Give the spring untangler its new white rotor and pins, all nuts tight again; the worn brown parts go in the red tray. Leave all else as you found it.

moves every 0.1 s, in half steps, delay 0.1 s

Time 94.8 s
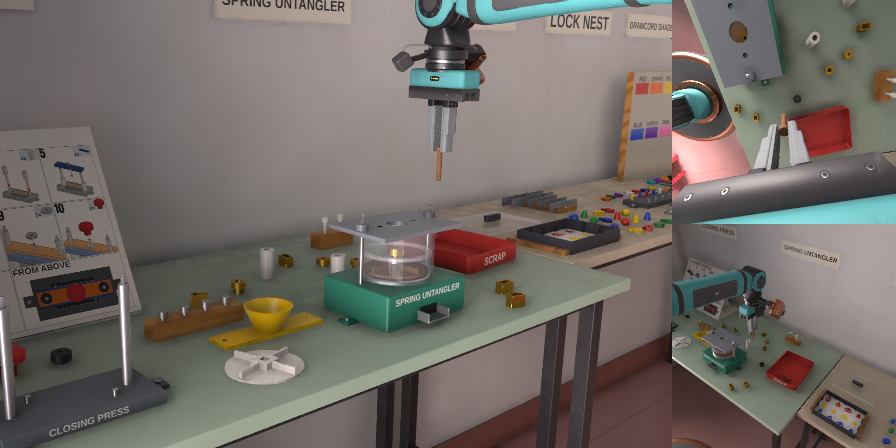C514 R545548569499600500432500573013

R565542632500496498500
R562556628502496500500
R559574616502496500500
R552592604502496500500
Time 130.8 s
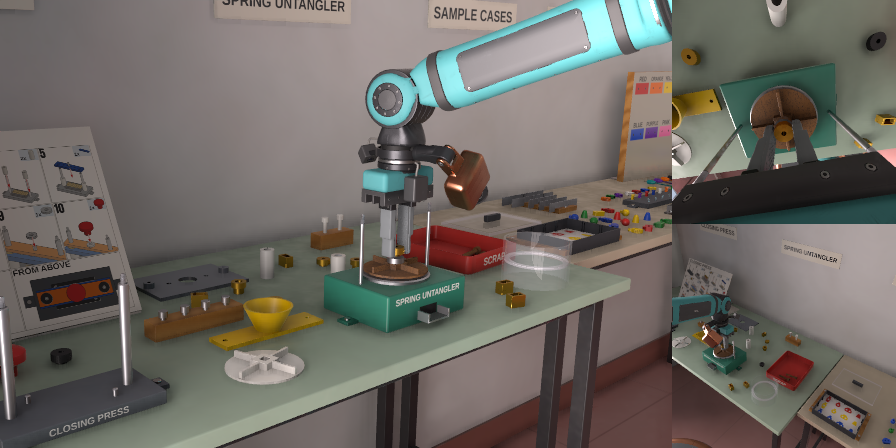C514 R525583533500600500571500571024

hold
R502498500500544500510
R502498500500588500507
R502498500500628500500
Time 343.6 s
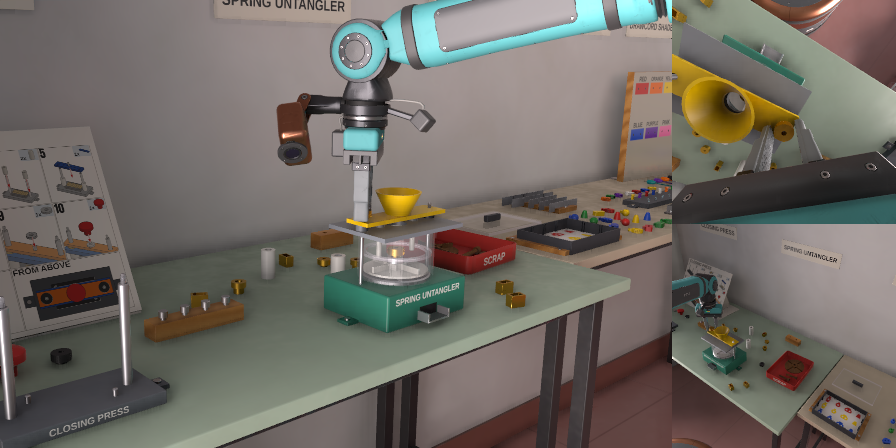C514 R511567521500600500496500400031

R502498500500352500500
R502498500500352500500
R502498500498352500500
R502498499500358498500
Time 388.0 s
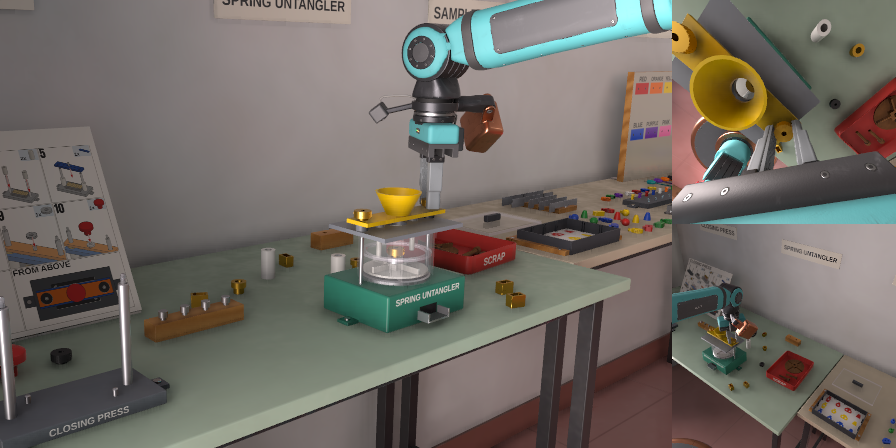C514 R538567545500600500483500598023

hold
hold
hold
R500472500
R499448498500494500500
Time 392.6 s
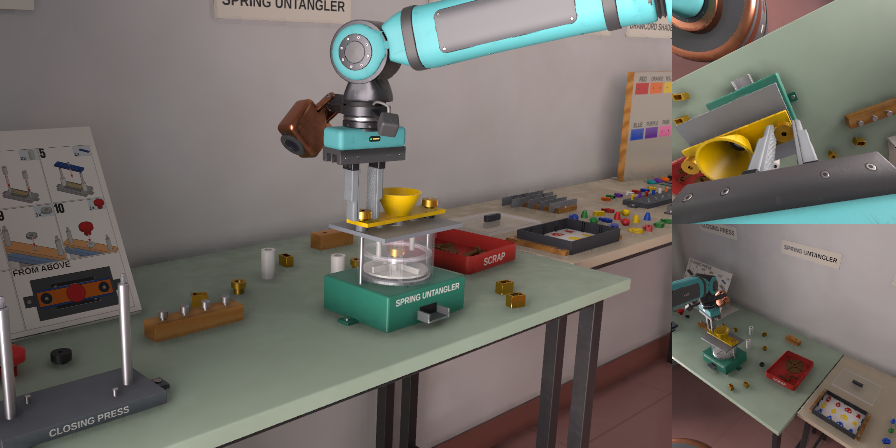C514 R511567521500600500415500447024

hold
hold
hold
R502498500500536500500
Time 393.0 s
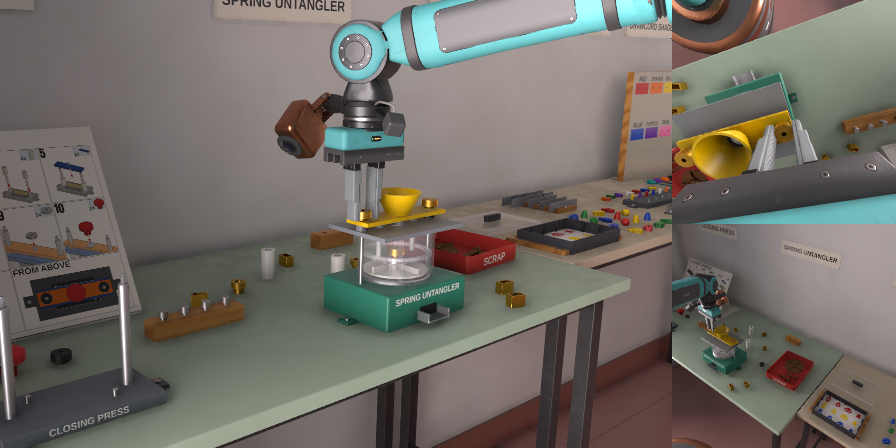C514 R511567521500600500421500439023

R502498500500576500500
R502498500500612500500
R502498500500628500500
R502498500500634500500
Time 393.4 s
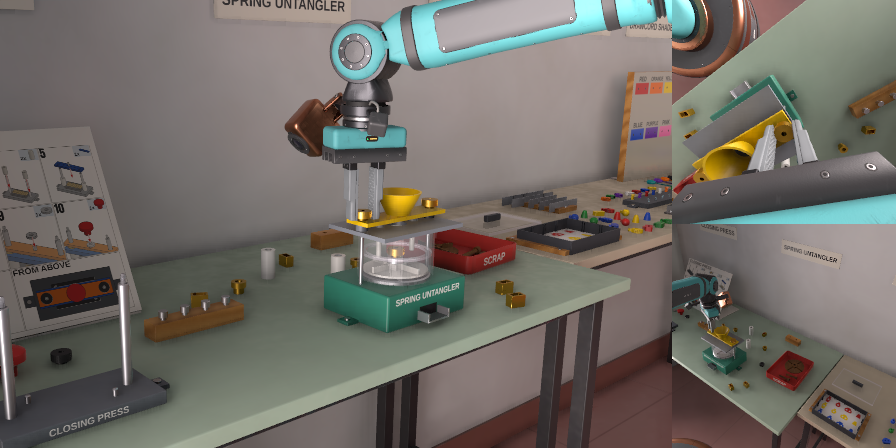C514 R511567521500600500405500470023

R502498499500636500500
R502498499500636498500
R502498499500630498500
R502498500500598498500
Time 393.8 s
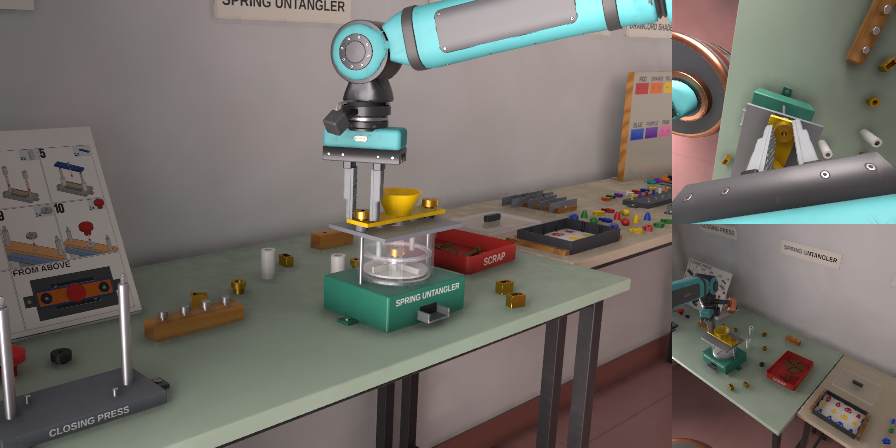C514 R511567521500600500405500530024

R502498500500560500500
hold
hold
hold
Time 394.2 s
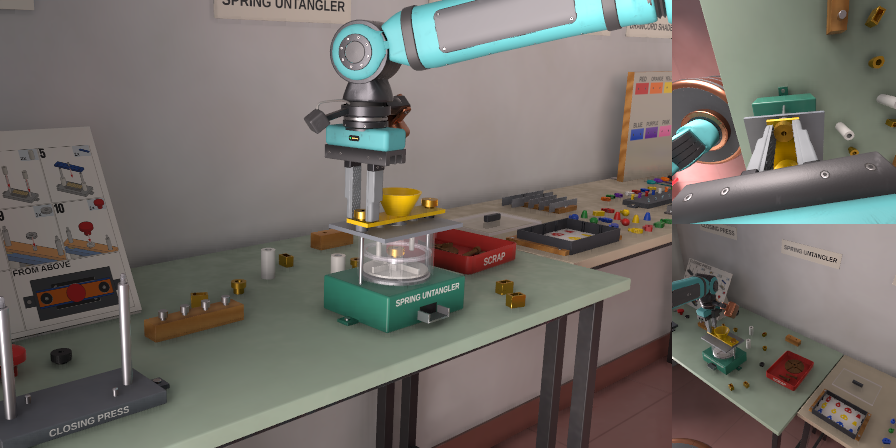C514 R511567521500600500425500566024

hold
R502498499500502500510
hold
hold
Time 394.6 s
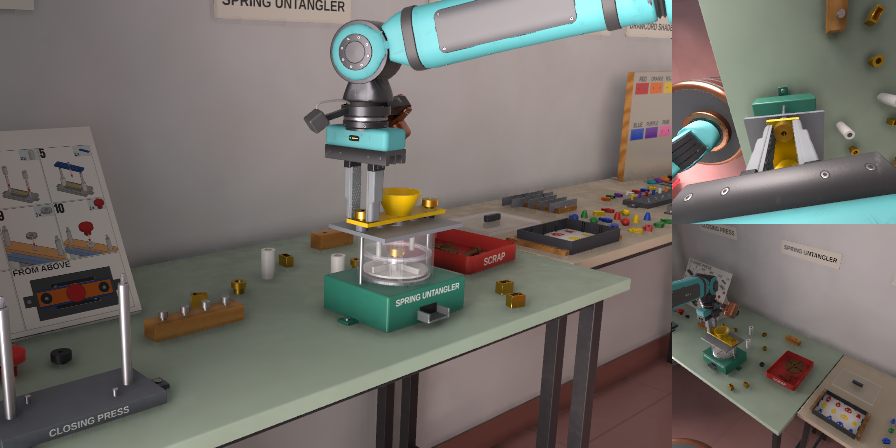C514 R511567521500600500425500566025

hold
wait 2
R502472500
R500444500
R494410499
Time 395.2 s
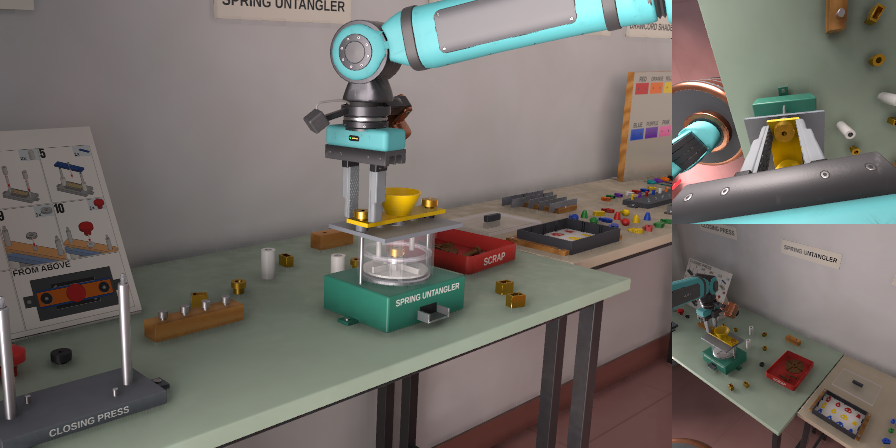C514 R511567521500600500426500567034

R485388494
R464384489
R442390483500500500526
R417412479
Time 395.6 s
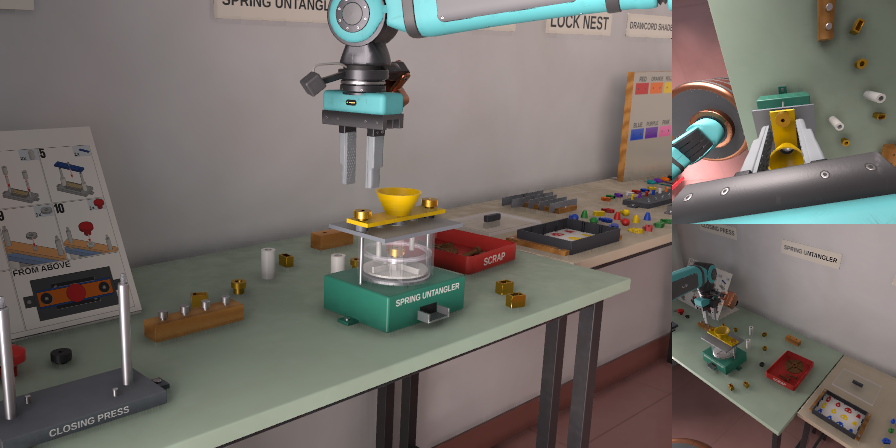C514 R509553521500600500426500567034

R404436473
R408460474
R423478478500500500500
R452490486
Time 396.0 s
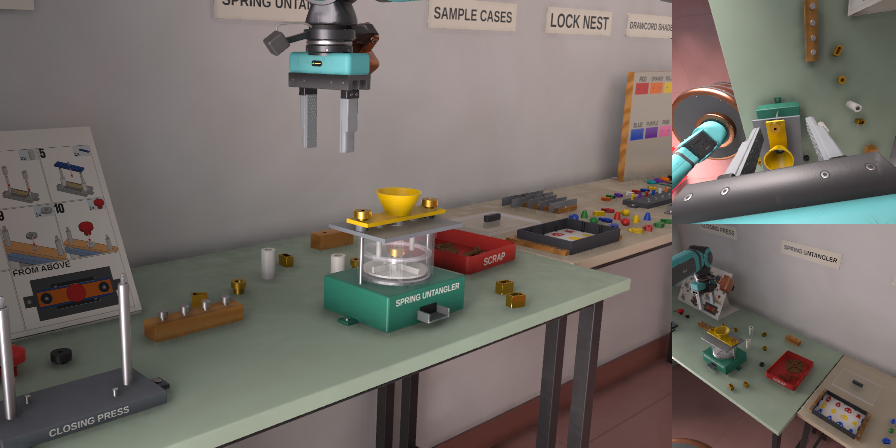C514 R496541517500600500426500567060

R475494492
hold
hold
hold
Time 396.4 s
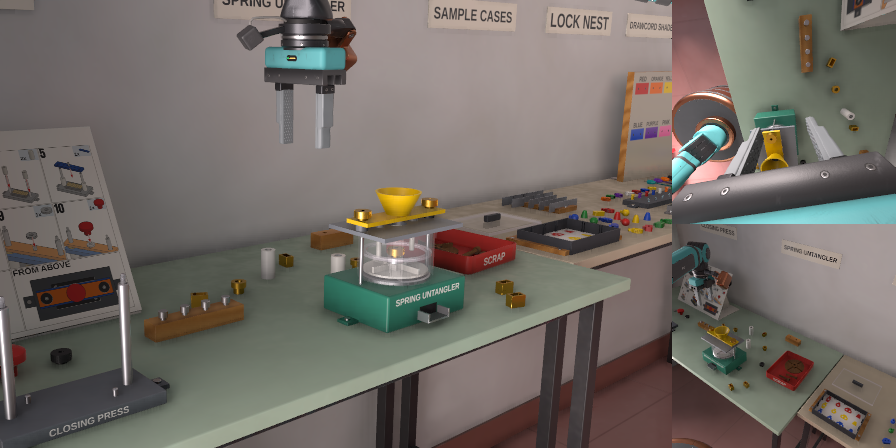C514 R490540516500600500426500567060

hold
hold
hold
R504498501
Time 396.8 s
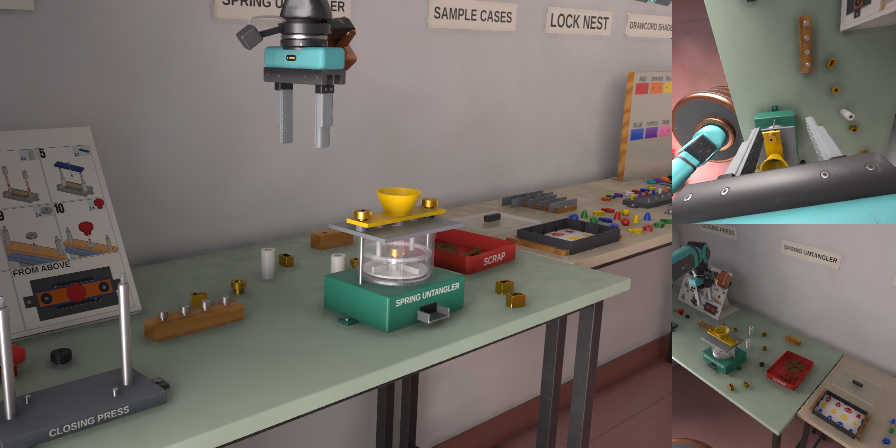C514 R490540516500600500426500567060

hold
hold
hold
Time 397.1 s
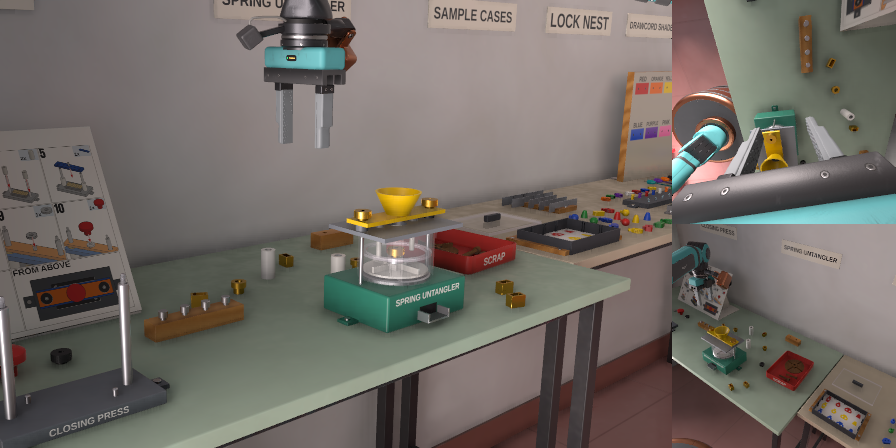C514 R490540516500600500426500567060

hold
hold
hold
hold
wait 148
done
